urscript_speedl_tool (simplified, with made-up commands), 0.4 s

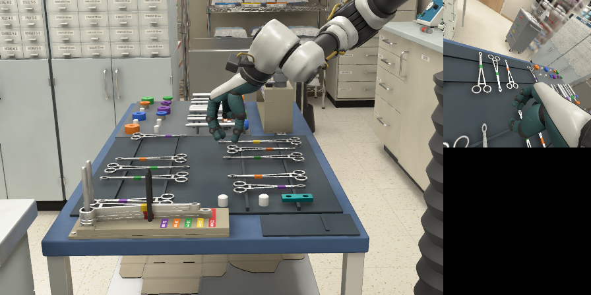R 7 335 1127, -1 100 -1, -77 0 64, 24, tips 15 27 124, 23 66 125, 6 67 125, -10 40 66, -21 39 60. Base. Camera 426, 0 31 95, 100 1 0

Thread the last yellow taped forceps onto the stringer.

speedl(in_tool([-0.151, 0.036, 0.059, -0.02, 0.01, 1.13]), a=5)
rq_move(190)
set_thumb([0.000, 0.000, 0.000])
set_index([0.000, 0.000, 0.000])
set_middle([0.000, 0.000, 0.000])
set_ring([0.000, 0.000, 0.000])
set_little([0.000, 0.000, 0.000])
set_base([0.000, 0.000, 0.000])
